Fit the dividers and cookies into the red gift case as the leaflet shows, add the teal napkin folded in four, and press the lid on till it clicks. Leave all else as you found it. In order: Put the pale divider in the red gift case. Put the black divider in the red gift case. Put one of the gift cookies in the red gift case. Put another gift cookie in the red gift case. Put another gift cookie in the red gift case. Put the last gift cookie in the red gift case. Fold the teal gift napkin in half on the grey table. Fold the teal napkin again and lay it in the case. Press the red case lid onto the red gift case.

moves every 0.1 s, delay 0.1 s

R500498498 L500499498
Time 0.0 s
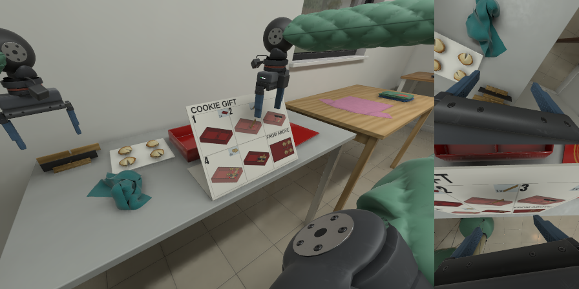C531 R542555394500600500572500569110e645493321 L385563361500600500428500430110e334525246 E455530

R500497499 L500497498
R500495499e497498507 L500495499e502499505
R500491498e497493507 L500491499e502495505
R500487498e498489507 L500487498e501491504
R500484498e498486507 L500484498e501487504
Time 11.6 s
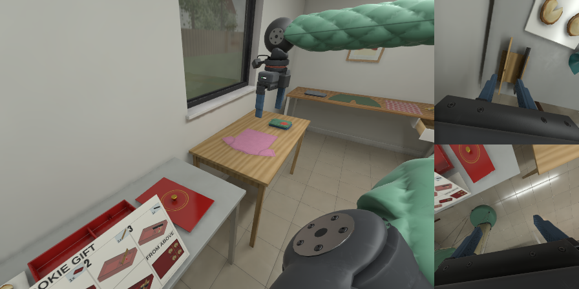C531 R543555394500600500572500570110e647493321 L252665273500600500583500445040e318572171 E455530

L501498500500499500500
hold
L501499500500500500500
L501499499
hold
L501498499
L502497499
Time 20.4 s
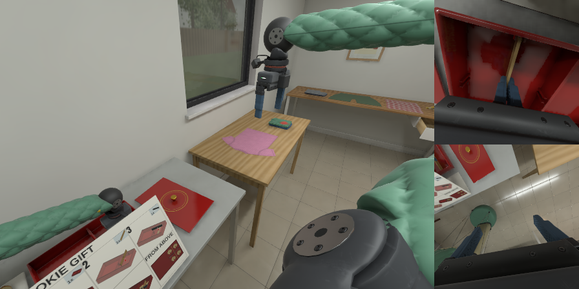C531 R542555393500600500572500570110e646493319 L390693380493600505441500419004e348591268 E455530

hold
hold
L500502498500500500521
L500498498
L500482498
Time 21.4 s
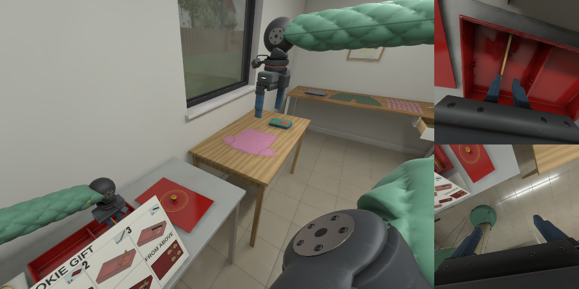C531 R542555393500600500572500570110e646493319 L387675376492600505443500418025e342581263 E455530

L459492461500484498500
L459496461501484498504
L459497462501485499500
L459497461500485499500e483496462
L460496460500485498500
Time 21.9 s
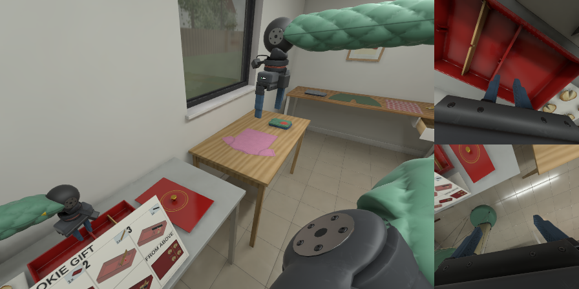C531 R542555394500600500572500570110e646493320 L364670356494600505471503404029e327577237 E455530

L459496460500484498500
L459497460500485499500
L457497460500485499503
L458497461500485499500
L459497461500484499500e493497464
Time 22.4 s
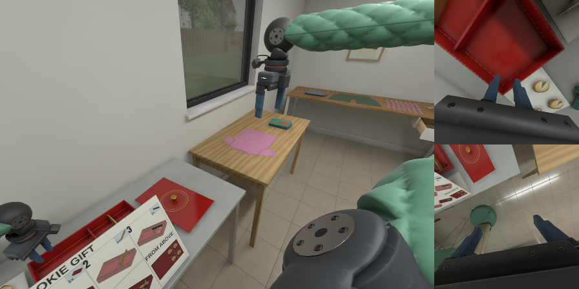C531 R542555394500600500572500570110e646493320 L343669338495600504496504400032e321576217 E455530

L459497460500484499500e494496464
L459497460500485499500e496499466
L459497461500485499500e497500467
L458497461500484499503e498498468
L458498460500484499500e499500468
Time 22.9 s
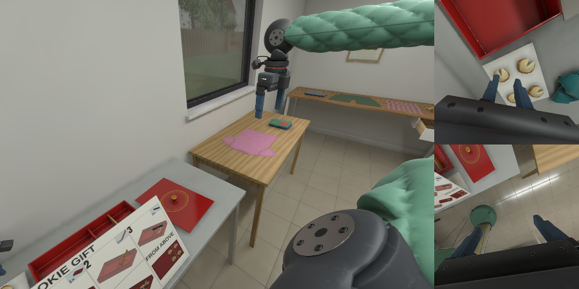C531 R543556394500600500572500569110e646493320 L321668318496600503525503403032e317574196 E455530

L459496461500485499504e500499471
L459497460500485499500e501500472
L459497461500485499500e501499476
L459497461500485499500e502500476
L460497462500485499500e502500479
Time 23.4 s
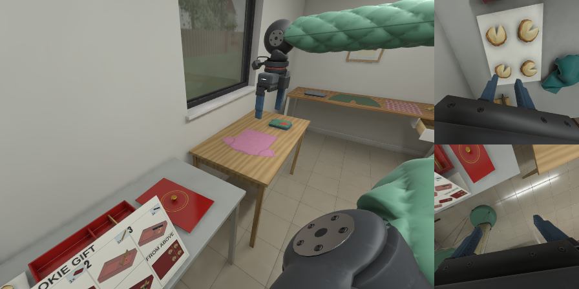C531 R543556394500600500572500570110e647493321 L297667295498600502554502416036e318572174 E455530

L458497460500484499500e502499481
L459497461499485499504e502499484
L459496461499485500500
L461497462500485500500
L466497466500487500500
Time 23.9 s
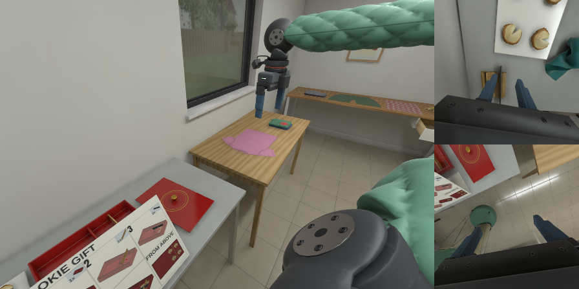C531 R543555395500600500572500570110e647493321 L274666275500600500576501435040e319571162 E455530

L472497473500490500500
L484498485500494500500
hold
hold
hold
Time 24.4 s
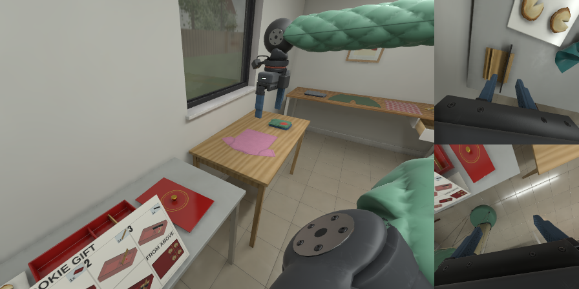C531 R543555395500600500572500570110e647493322 L264666266500600501584500445040e320571159 E455530

hold
L501498499
hold
L501498499
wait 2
L500514501499500500493
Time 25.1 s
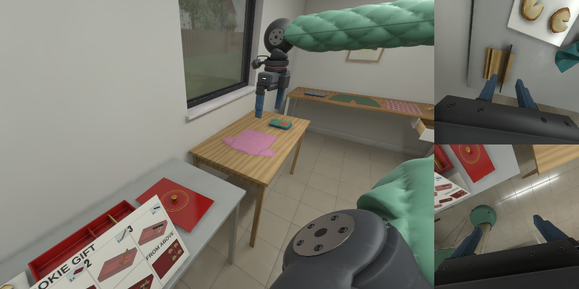C531 R543555395500600500572500570110e647493321 L264665266500600501584500445040e320571159 E455530

L501530501499500500486
L501539501e498516519
L500539500e498515519
L501534500
L502528500
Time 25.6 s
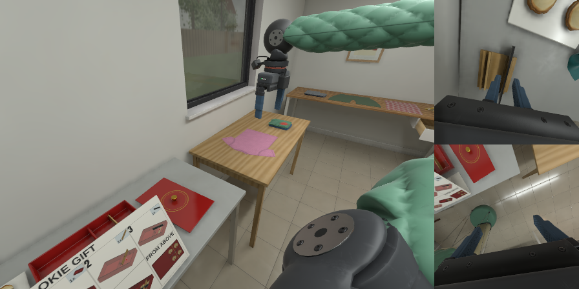C531 R543556395500600500572500570110e647493321 L264683267500600499584499445026e320577164 E455530

L501523499
L501519499
L501511499
hold
hold
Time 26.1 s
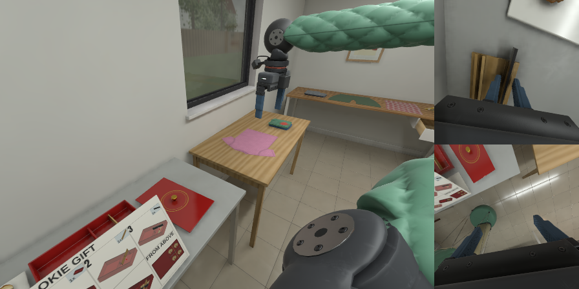C531 R543555395500600500572500570110e647493321 L264693267500600499584500445026e320582168 E455530

L500498499500500500474
hold
hold
hold
hold
hold
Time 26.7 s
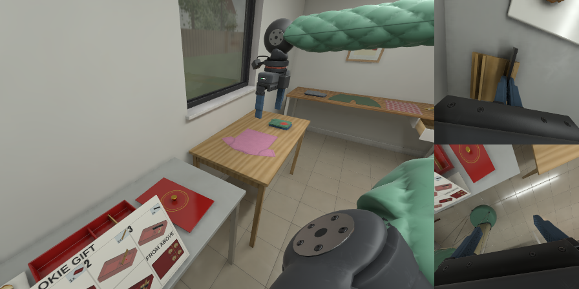C531 R543555395500600500572500570110e647493321 L264693267500600499584500445004e320582168 E455530

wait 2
L501480499
L501460499
L501448500
L503446502e498480496
L514456512e498484502
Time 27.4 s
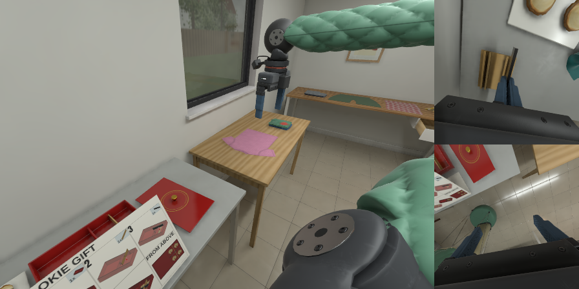C531 R543555394500600500572500570110e647493321 L264677267500600500584500445004e320577163 E455530

L526467525500501500500e497490511
L536482534e496495519
L538492537
L540497538
L540496538
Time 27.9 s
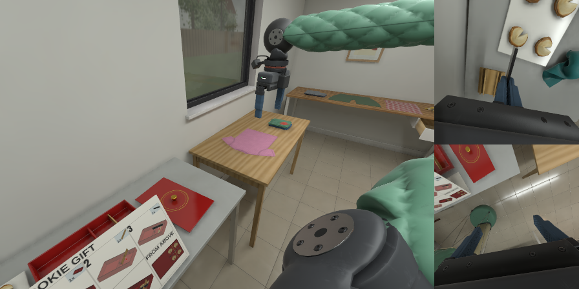C531 R542555395500600500572500570110e646493321 L280665282500600499583500444004e318570167 E455530

L541497538
L541497537e497501534
L540497536500501499500
L540497538
L540498539
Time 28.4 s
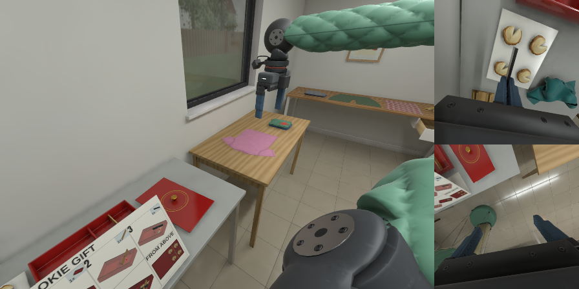C531 R543556394500600500572500570110e646493321 L302664303500600499583499444004e317571181 E455530

L539497537501500500500
L541497538e502504539
L541497537e503502543
L539497537500501500500
L540497537
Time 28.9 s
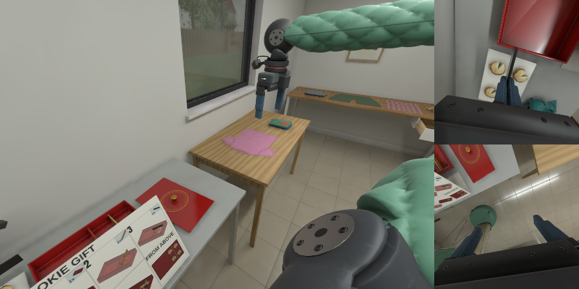C531 R543556394500600500572500570110e646493320 L324663323500600500583500444004e318573200 E455530

L540497538
L539497537
L539497537e511503545
L539497537501501500500
L539497536
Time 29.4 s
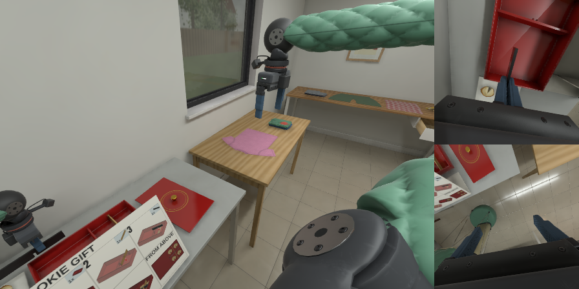C531 R542556394500600500572500570110e646493320 L347662346500600500582500443004e323575226 E455530

L540497537
L540497538
L540497538
L539497537
L539496536e525503547
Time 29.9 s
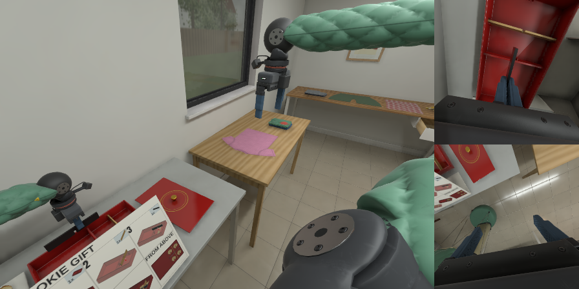C531 R542556394500600500572500570110e646493320 L367662365500600500582500442004e330577244 E455530

L539496536501501500500
L539496536
L534497531
L527497525
L516498514
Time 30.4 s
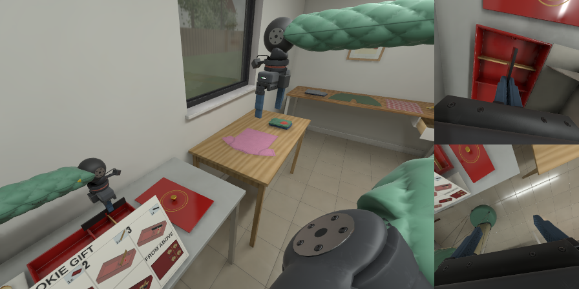C531 R542555393500600500572500570110e646493319 L386661383500600500581500442004e342578265 E455530

L505498503
hold
hold
hold
hold
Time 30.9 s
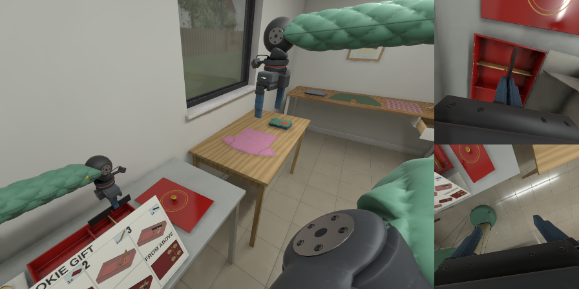C531 R542555393500600500572500570110e646493319 L389660386501600501581500442004e346578269 E455530

L500511498
L500524498499500501500
L499532497
L499531498
L500528498
